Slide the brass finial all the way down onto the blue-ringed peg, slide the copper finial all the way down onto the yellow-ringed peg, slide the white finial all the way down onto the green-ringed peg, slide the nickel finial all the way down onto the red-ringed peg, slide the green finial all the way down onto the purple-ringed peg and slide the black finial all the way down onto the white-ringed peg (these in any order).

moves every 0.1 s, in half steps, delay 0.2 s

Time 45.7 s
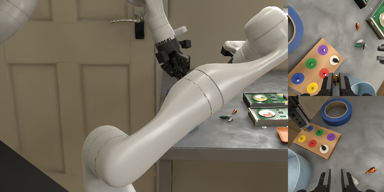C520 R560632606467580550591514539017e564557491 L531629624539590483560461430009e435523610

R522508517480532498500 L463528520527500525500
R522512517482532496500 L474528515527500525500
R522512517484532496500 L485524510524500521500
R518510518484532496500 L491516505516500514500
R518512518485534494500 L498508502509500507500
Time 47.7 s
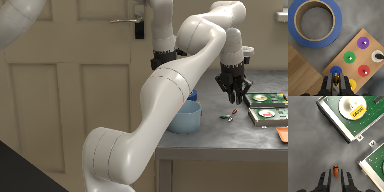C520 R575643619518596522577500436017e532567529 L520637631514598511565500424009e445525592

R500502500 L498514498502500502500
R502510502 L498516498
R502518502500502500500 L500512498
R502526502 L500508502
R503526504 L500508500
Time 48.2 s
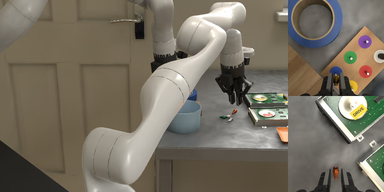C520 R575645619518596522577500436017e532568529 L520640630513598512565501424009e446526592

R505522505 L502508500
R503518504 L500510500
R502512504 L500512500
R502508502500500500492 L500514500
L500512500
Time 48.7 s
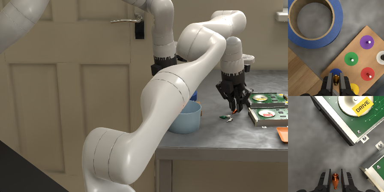C520 R576651620518596521577500436017e532573530 L520643630513598512565501424009e447527592

R500502500 L500508500
hold
hold
R500500500500500500496
hold
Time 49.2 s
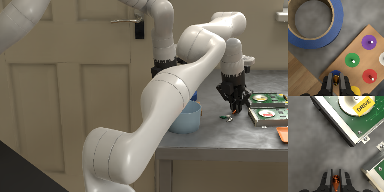C520 R576652620518596521577500436011e532574531 L520645631513598512565501424009e448527592

R500500500500500500496
R500500500500500500504
hold
hold
L500502500500500500508
hold
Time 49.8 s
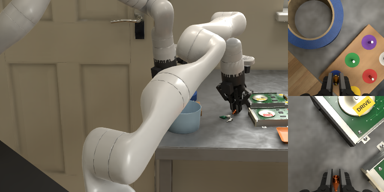C520 R576652620518596521577500436010e532574531 L520645631513598512565501424009e448527592

hold
hold
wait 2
R498494500 L500488500
R497482496 L500470500
R495462493 L504460498495500493500
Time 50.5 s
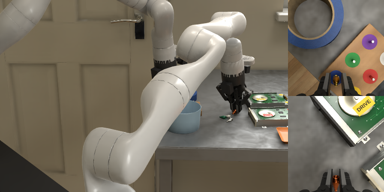C520 R576652620518596521577500436010e532574531 L520645630513598512565501424017e448528592

R495448493 L504468497482500486500
R495458493502512504500 L504480497478500481500
R496484498505534509500 L508484497480500481500
R498500498507548511500 L511486491484500486500
R498502500509552511500e485494506 L506488499485500488500
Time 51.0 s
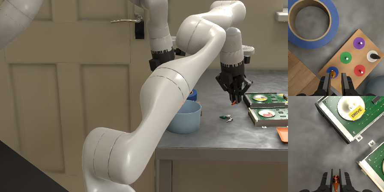C520 R575642619518596522574502433010e531567529 L521638630522598503565488425017e441523598

R500498500511552511500e481488506 L506488497484500486500
R500498500511554511500e483494506 L508490497484500486500
R502500500509554511500e487498506 L509490495483500488500
R500500502509552511500e485498508 L509492493483500488500
R498500500509552511500e485498508 L508490497486500486500
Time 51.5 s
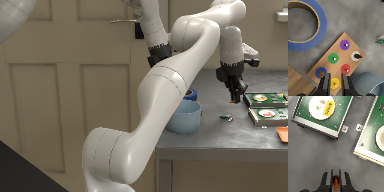C520 R575642619517596521532515407010e528566530 L524634628535593489562468428017e434522608

R500500500509552511500e485500506 L509492495486500486500
R502500500509554511500e487502506 L511490493483502488500
R498498500510550513500e489498505 L511490495483502488500
R490488497512534520500e499476492 L513486495484500486500
R485474494515520524500 L517484490483500488500
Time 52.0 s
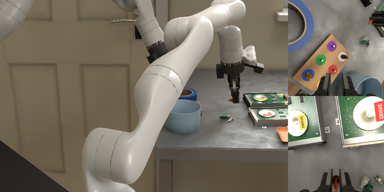C520 R575642619518596521480525405010e524566532 L527631626545586475557451434017e429523617

R481472490517514526500 L520484488489500493500
R471480488516510530500 L519484490
R465484488514510530500 L517486490
R467482486514512530500 L520488488
R465486486514512530500 L519486490
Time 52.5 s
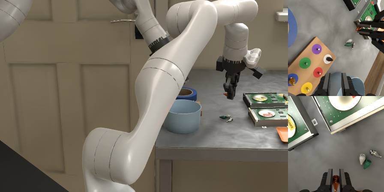C520 R570637617501595532453529416010e526555526 L531627624552579466552440440017e427526623

R465490486512510532500 L520488488
R463490487510510531500 L521488491
R467490486510510531500 L522490489
R465490486510508533500 L522490487
R465494486510508533500 L520490486
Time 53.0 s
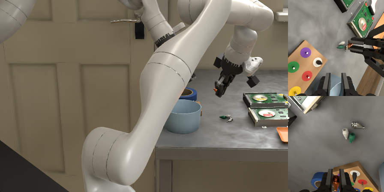C520 R560634614479587544437522426010e532545516 L537623621552579466552440440017e430526620

R467494488508508533500 L519494490
R475494489506508533500 L515496490
R483496492505506527500 L511500493
R487500494504504521500 L506502497
R492500499503502512500
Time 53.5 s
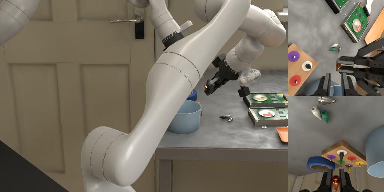C520 R551631610458574553426506433010e541544509 L542621618552579466552440440017e434528618

R500500498
hold
hold
L505506495
L509514489
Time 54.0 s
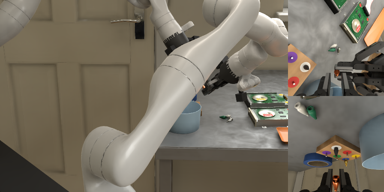C520 R549631609452568555424500435010e544546507 L543622617552579466552440440017e434528618

L512522485498502502500
L509520489
L507516493
L507510493
L504508497
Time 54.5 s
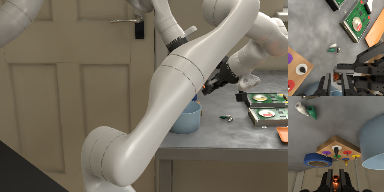C520 R549631609452568555424500435010e544546507 L545625615551579465552440440017e437530618

L504504498
hold
hold
L500500500500500500490
hold
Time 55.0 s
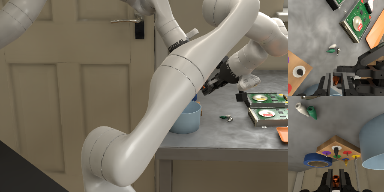C520 R549631609452568555424500435010e544546507 L546627614551579465552439440017e438531618

hold
hold
hold
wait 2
L500500500500500500497
hold
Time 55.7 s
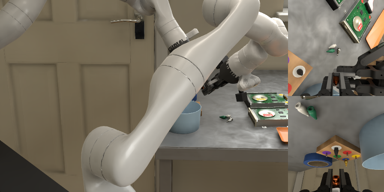C520 R549631609452568555424500435010e544546507 L546627614551579465552439440009e438531618

hold
R500500500500500500510
R500500500500500500506
hold
hold
hold
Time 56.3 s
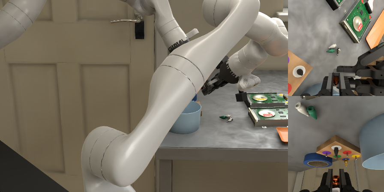C520 R549631609452568555424500435013e544546507 L546627614551579465552439440009e438531618

hold
R505498495 L498498502
R514492486 L495492505
R523492479499498492500 L478490511507500505500
R527498477495492477500 L456498515518500514500
R526504481492488469500 L442506511526500521500
